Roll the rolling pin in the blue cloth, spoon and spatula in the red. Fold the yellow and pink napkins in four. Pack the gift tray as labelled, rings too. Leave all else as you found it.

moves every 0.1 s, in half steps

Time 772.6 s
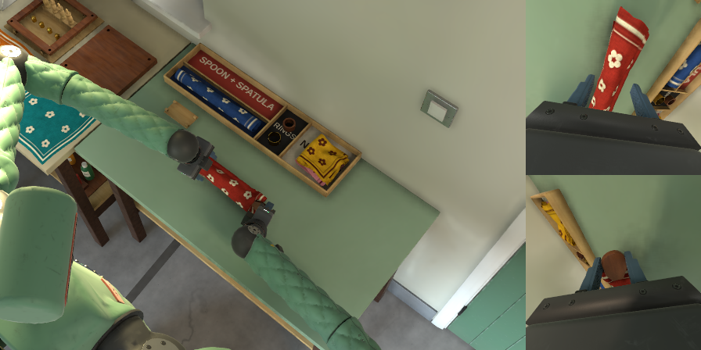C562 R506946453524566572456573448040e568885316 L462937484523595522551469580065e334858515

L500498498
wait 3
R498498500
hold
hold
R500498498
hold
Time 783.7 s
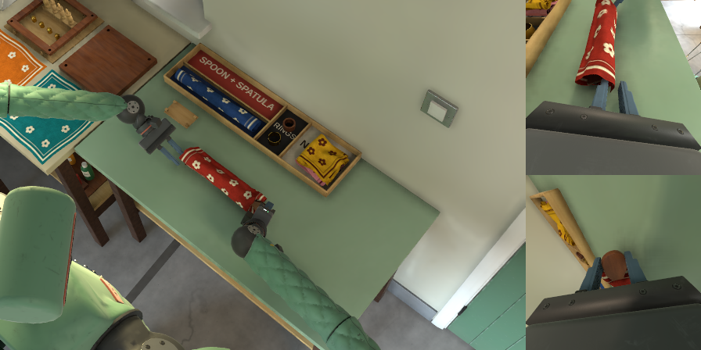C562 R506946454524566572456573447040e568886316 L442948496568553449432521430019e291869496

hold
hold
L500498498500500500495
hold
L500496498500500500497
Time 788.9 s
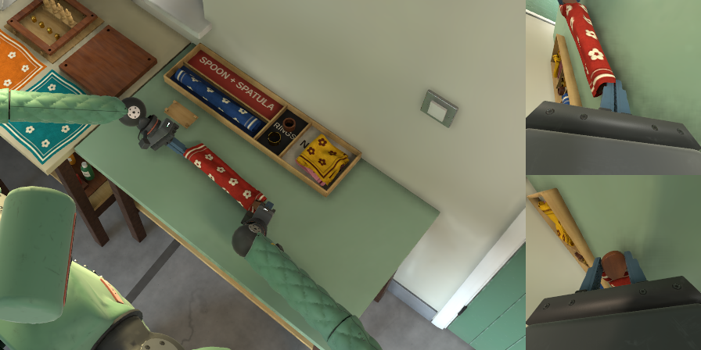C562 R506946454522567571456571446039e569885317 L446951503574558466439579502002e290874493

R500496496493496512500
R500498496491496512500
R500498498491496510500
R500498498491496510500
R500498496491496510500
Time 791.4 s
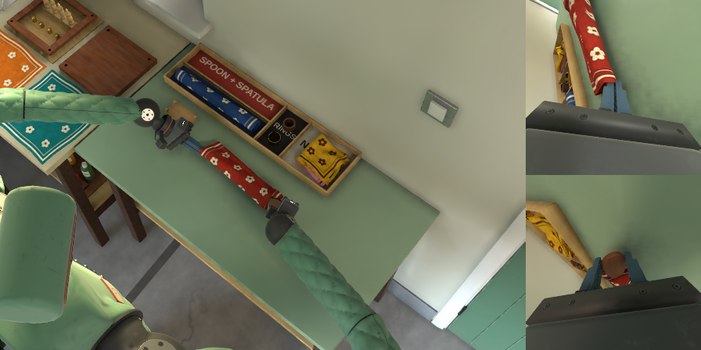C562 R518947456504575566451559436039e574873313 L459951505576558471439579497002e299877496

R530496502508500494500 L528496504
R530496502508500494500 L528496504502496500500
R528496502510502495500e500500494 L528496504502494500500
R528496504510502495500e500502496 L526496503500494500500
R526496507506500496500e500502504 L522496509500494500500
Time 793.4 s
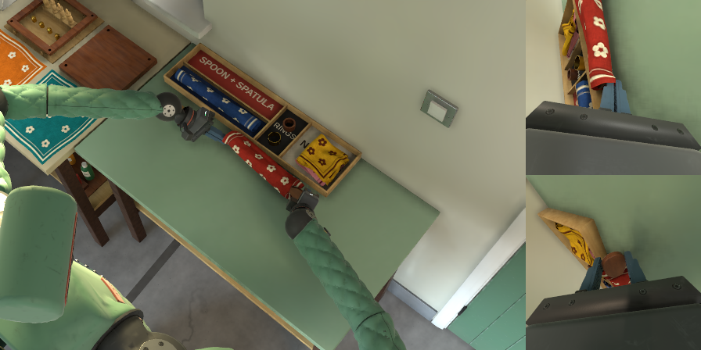C562 R533946465508569572454567441039e575872313 L475950515579558481440579489002e313880501

hold
hold
R502498498 L500498500502498500500
L502498504
R502496500 L504496504502500500500
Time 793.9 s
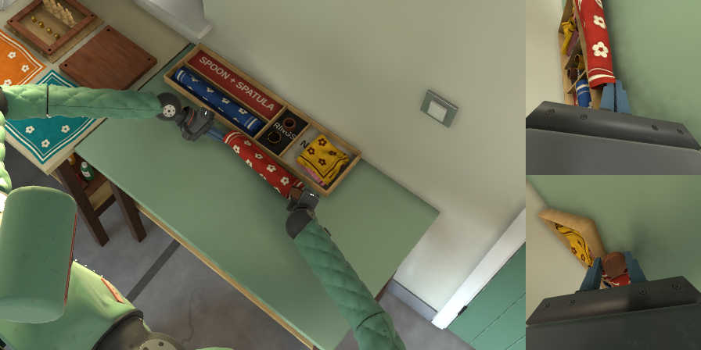C562 R533947465508569572454567441039e575872313 L475951516579558482440579489002e313880501

R500496500500502500500 L504496504504502500500
L504496506
R500496498 L502496506
R502496498 L502496504502500498500
L504496504504500498500
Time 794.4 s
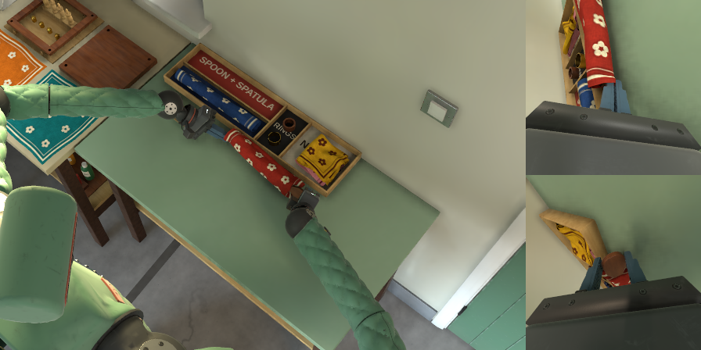C562 R533946465509569572454567442039e575872314 L476951518580558482440580492002e314881501

R500498498500502500500 L504498504504500500500
R502498500 L504496504
L504496504502500500500
L504496504504500500500
R500496498 L504496504
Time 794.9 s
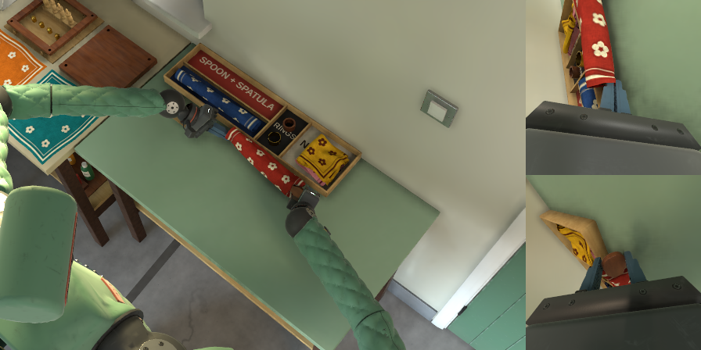C562 R534947466510569572453566442039e575872314 L477951519579558483440580494002e315881501

L504496506502500498500
hold
L500496500502500500500
hold
hold
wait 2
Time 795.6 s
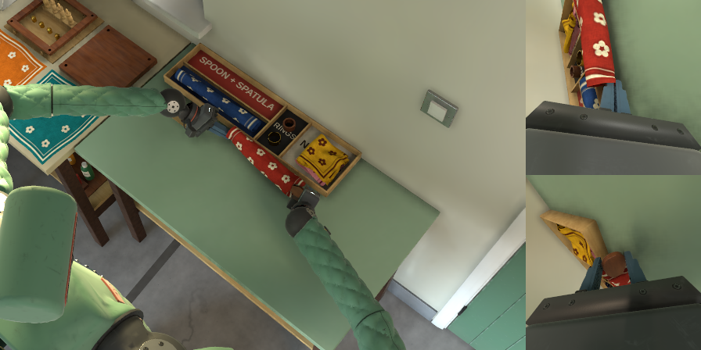C562 R534947466510569572453567442039e575872314 L478951520580558483440580495002e316881501

R500498498498504496500
R500498498496506494500
R500496496496506494500
R500496496496506496500 L500496498500500500511
L498496498
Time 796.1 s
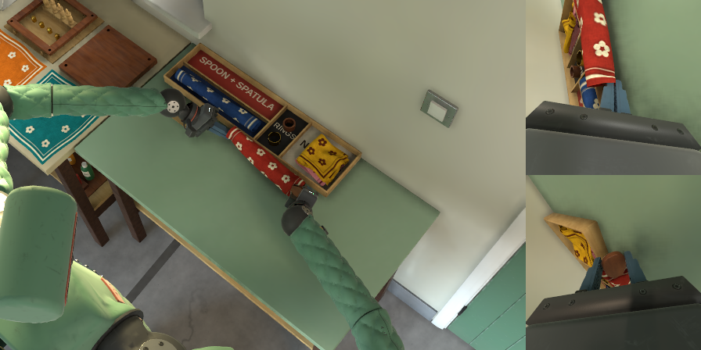C562 R534946466515570570453567443039e574873316 L478951520580558483440580495002e316881501

R500498498498502498500 L498494500
hold
hold
L496494496
L494492498
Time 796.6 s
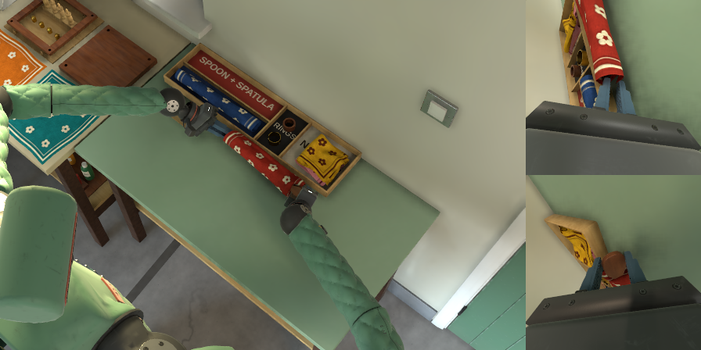C562 R534947466516571569453567442039e574873316 L477950520580558483440580495013e315881501

L492492500
L490490499
L490488499
L488488499500500500505
L486488499
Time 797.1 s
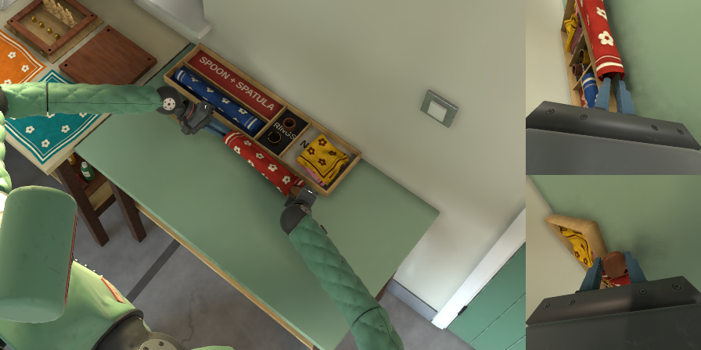C562 R534946466516571569453567442039e574873316 L475948521580558483440580494013e313879501

L486486501502500500511
L488486501
L488488499500500500500
hold
hold
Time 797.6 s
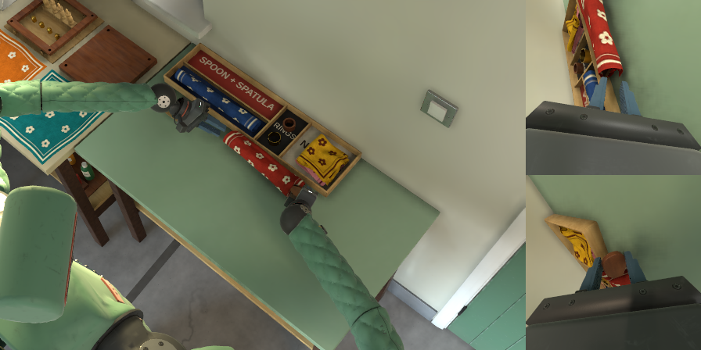C562 R534946466516571569453567442039e574873316 L471946521580558483440580495024e310878501

L500496498
hold
L500494498500498502510
L500492498497494510500
L500490496495490520520
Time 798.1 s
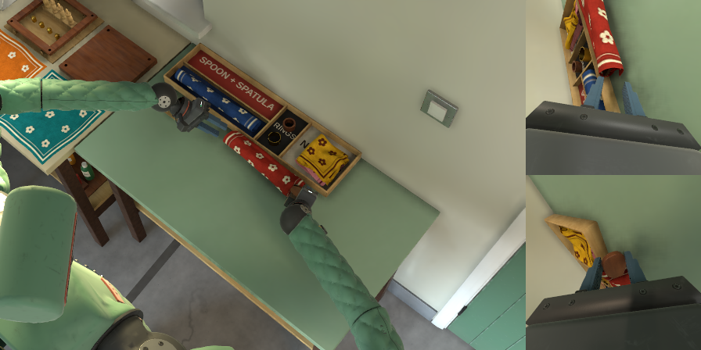C562 R534946466516571569453567442039e574873316 L471946521577562485436577491043e310876502

L500486494495488524500
L500486494495488524510
L500488496493486524500e533478520
L500488496493486524510
L500486496495486524500
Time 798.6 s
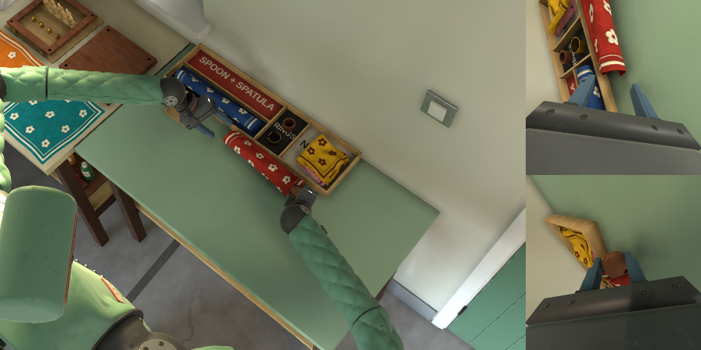C562 R534946466516571569453567442039e574873317 L471943521563577489423560478064e315868507

L500488494495486524503
L505490490501480520500
L509494486509474517500
L513496485511472515500
L513496485511470515504
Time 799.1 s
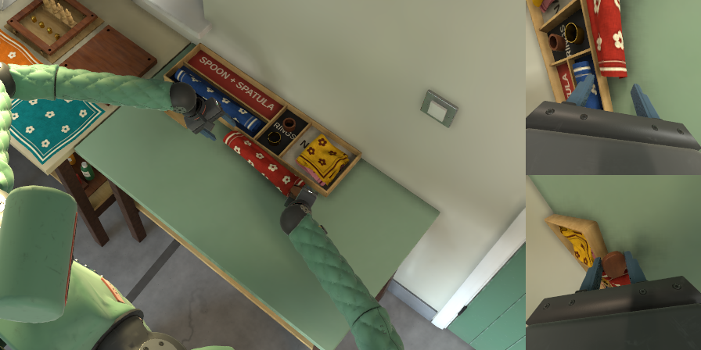C562 R534946466516571569453567442039e574873316 L473942519550586505421548462071e321867509

L513496485513470515500
L513496487513470515503e554510509
L513496487513470515500e558514507
L513494487511470515500e562516505
L513496485511470515500e564520504
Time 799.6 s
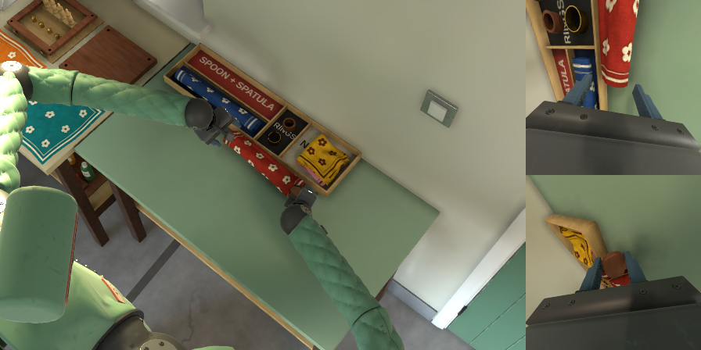C562 R534947466516571569453567442039e574873316 L477941515533590527428543445074e333870511

L513494485513472513500
L513498485512476509500
L515498487512480503503
L515500485512482499500
L517502485510482499500
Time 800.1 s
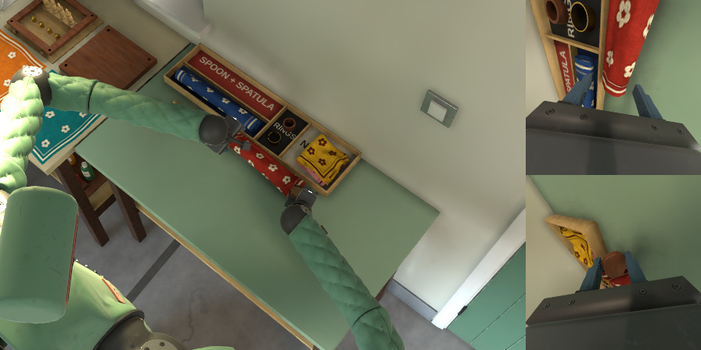C562 R534946466516571569453567442039e574873316 L481942512522588542438546436074e345875510

L517502487510482499500
L517500487510484499500e539532486
L512502493e525536483
L508508496e515536483
L504508502e511530487
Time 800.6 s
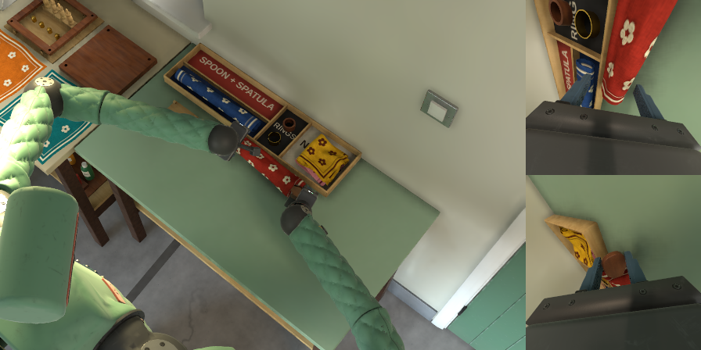C562 R534947466516571569453567442039e574873316 L485944510518586548445549433077e351882507

L504508502e511526487
L504502500502500498500
hold
hold
hold
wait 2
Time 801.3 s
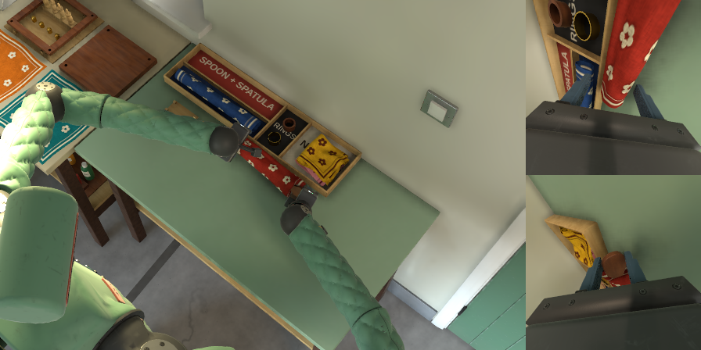C562 R534947466516571569453567442039e574873316 L486945510519585549445550434077e352886505

L496498500
L496498502
hold
hold
hold
L498502496500500500496
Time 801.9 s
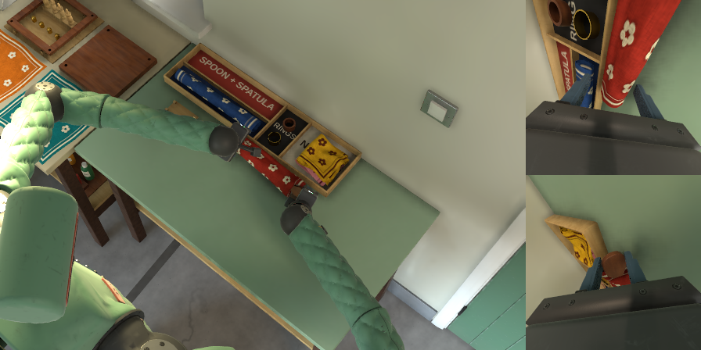C562 R534947466516571569453567442039e574873316 L486945511519585549445550434077e351886505

L496506496
L498508498
L500506502500500500496
L502504502
L502502502500500500496
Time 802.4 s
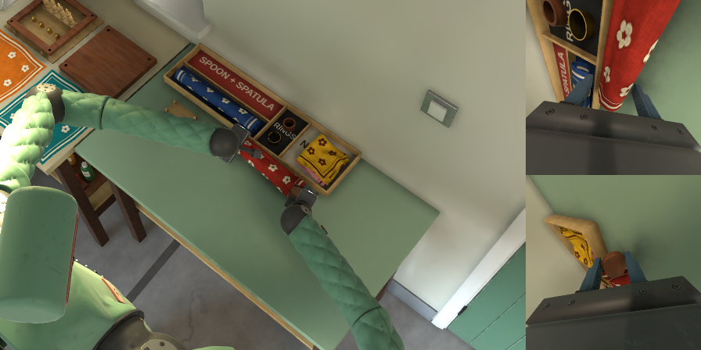C562 R534947466516571569453567442039e574873316 L486947511519585549445550433066e352887505

L502502504
L502502504500500500496
L502500504
L502500504500500500496
L502502502
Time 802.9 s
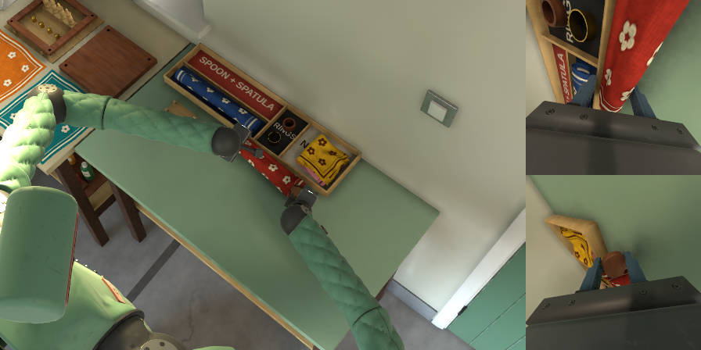C562 R534947466516571569453567442039e574873316 L487948512519585549445550433058e352887505

L500502500500500500496
hold
L498498500500500498496
hold
L498498500500500500496
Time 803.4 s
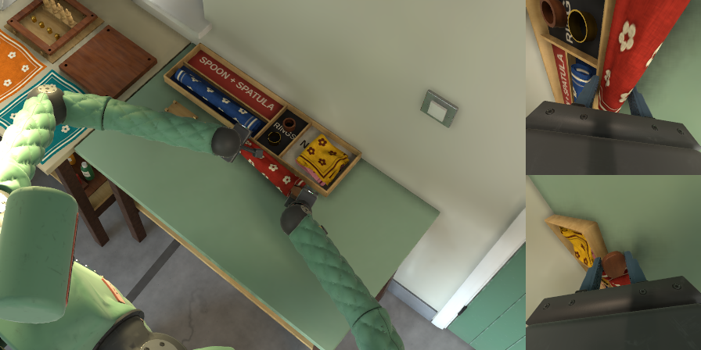C562 R534947466516571569453567442039e574873316 L487949512519585548445550433046e352887504

hold
L498498500500500500496
hold
L498498500500500500496
hold
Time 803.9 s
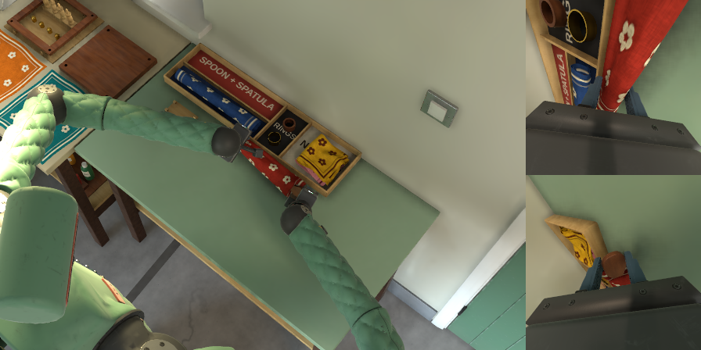C562 R534946466516571569453567442039e574873316 L487949512519585548445550433039e352887504

L498498500502500500496
hold
L500496500500500500496
hold
L500496500500500500496
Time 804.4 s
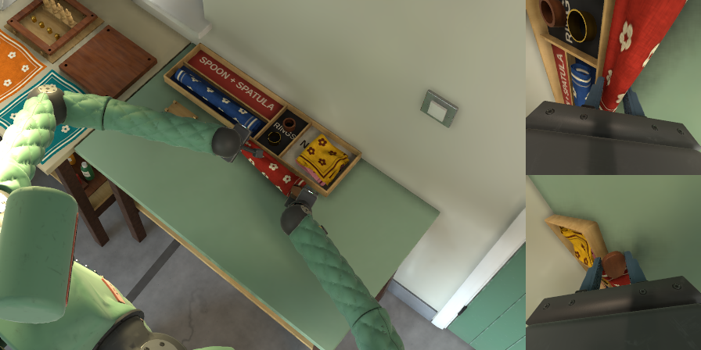C562 R534946466516571569452567443039e574873316 L487949512519585549445550433030e353888504

hold
R498498498498500498500 L498496500500500500496
hold
L500498500500500498496
L500498500
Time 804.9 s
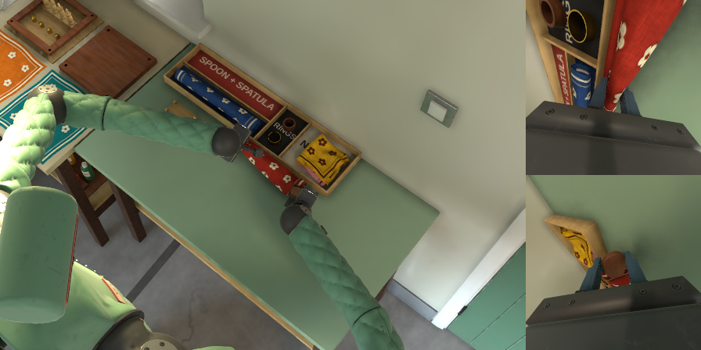C562 R534947466516571569453567442039e574873317 L487949512519585548445550433023e352888504

L498498500502500500496
hold
L498498500500500500496
hold
L498498500500500500496
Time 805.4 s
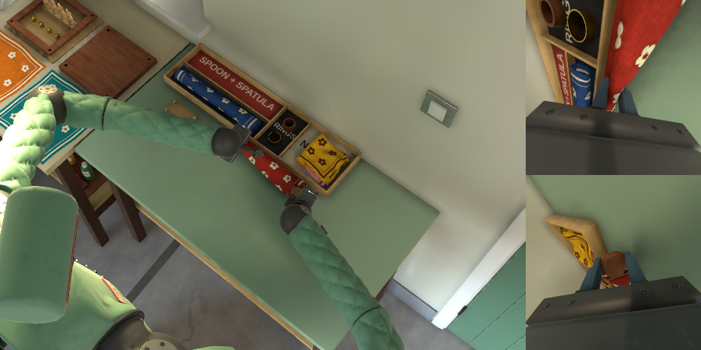C562 R534947466517571569453567442039e574873317 L487949512519585549445550433017e352888504

hold
L498498500500500500496
hold
hold
hold
L498498500500500500496
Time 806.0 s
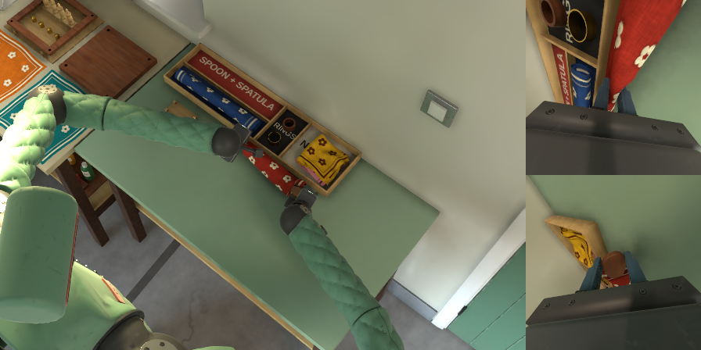C562 R534947466517571569453567443039e574873317 L487949512519585549445550433014e352888504

hold
hold
hold
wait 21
R496492496 L496492498
R494486496 L494486496
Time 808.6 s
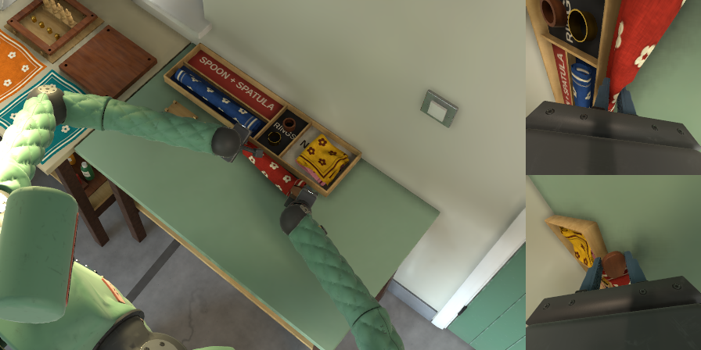C562 R534946466517571568453567442039e574873316 L487948512519585549445550433014e352888504

R496480496 L496482496500500500497
R496478496 L496478498500500500497e510490507
R494474500 L494474500500500500497
R492470504 L492468504500500500497
R490464507 L490466507500500500497
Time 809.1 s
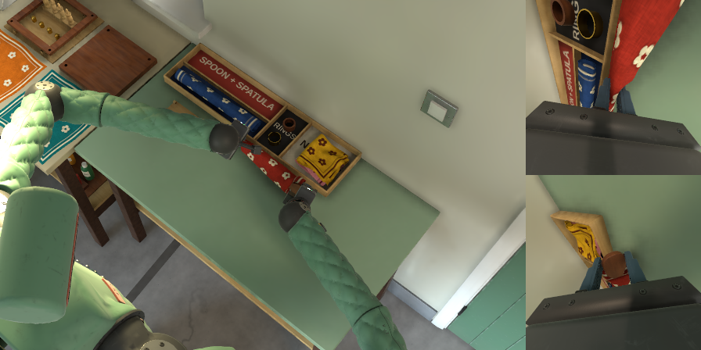C562 R533941466517571569453567442039e575871316 L486943512519585548445550433013e351885506

R487462511e505484524 L487464511
R483466513e502486528 L483464515502500500497
R481468517e500492530 L481468517
R483474519e498496534 L481474521
R483476525 L480476527
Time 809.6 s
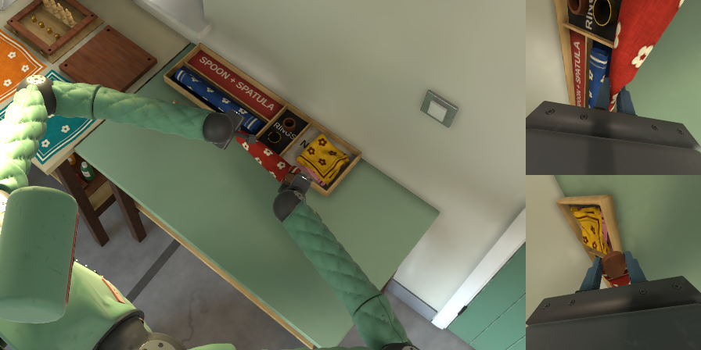C562 R529932470516571568453567442039e576868322 L482935516519585549445551433012e346881508

R482478535498500502500 L482476537
R482478541 L482478543e490480507
R479480547496500502500 L479482549e488478507
R479484553 L477484553e486482505
R479488553496498502500 L479486553
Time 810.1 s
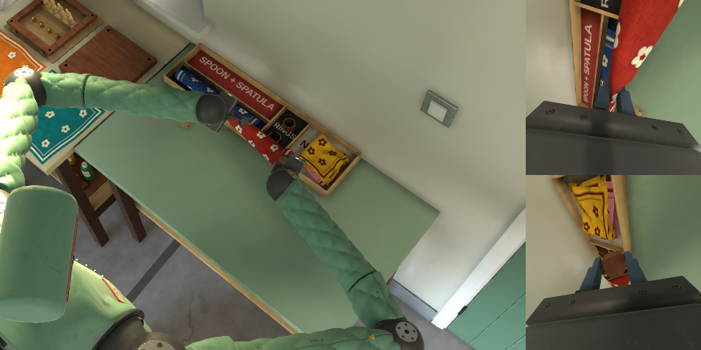C562 R524928482515573567451564441039e574867336 L477930529519585549445551433012e340875510

R481490549 L481490551
R488492529498500502500 L488492531
hold
hold
hold
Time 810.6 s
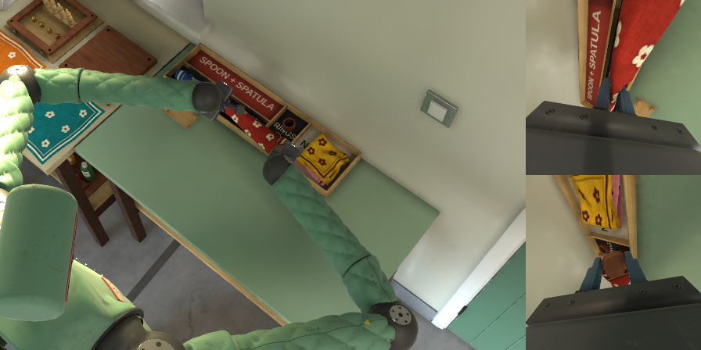C562 R521927490514574565450562440039e572867343 L474929536519585549445551433012e337873510

hold
hold
hold
hold
hold
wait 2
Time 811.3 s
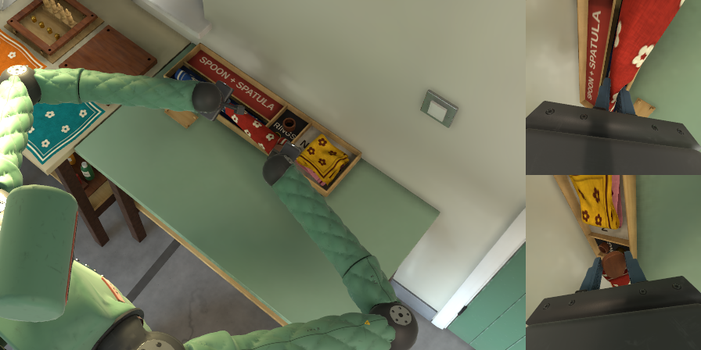C562 R521927490514574566450563440039e572867343 L474929536519585549445551433012e337873510

hold
hold
hold
hold
hold
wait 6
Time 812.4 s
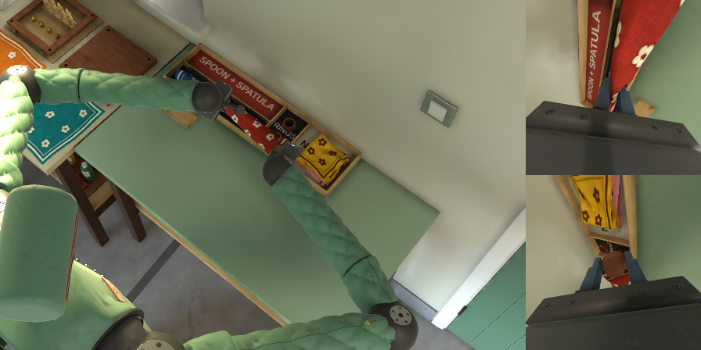C562 R521927490514574566450563440039e572867343 L474929536519585549445551433012e337873510

hold
hold
hold
hold
hold
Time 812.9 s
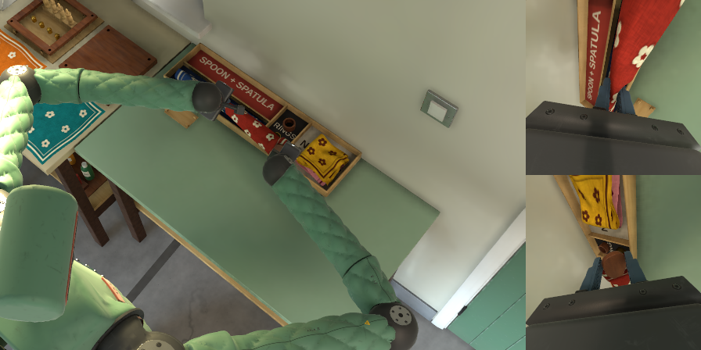C562 R521927490514574566450563440039e572867343 L474929536519585549445551433012e337873510

hold
hold
hold
hold
hold
hold
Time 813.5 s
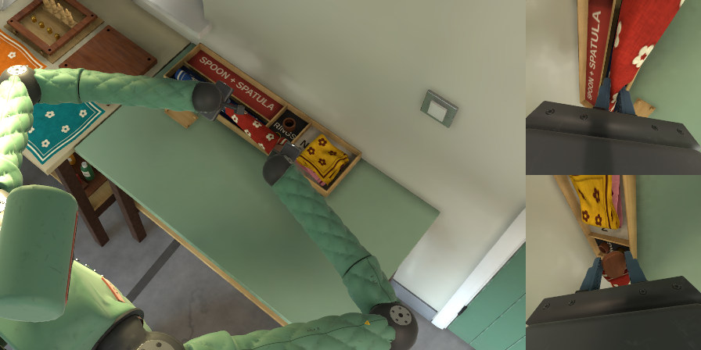C562 R521927490514574566450563440039e572867343 L474929536519585549445551433012e337873510

hold
hold
hold
L500496498500500502497
hold
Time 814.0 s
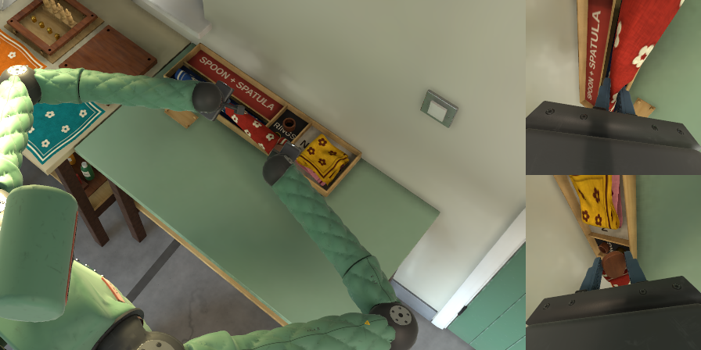C562 R521927490514574566450563440039e572867343 L474929536519585549445550433012e337873510

hold
hold
R491498524498498500500 L491496524
R483498551496500502500 L483496551
R478498567494500504500 L478498567e494490504
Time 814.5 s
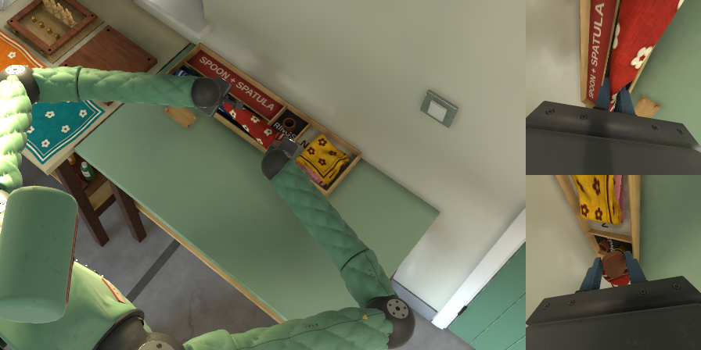C562 R519927495513575565450561439039e570867349 L472929542518585549445550433012e336872510

R480498569494500504500e474494579 L478498569e496486506
R480496567494500504500e472492579 L480496569e498490504
R480494565494500504500e468496576 L482494567e502494502
R483494563496498504500e466498572 L484492565e506494502
R485496559496498504500e464496568 L485494561e508496502
